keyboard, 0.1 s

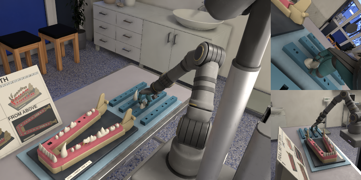R 96 755 1042, 0 100 0, -77 0 63, 18, tips 13 23 104, 20 54 106, 5 54 106. Base. Camera 1608, 4 54 84, 100 -7 0

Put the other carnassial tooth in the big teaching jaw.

> x16
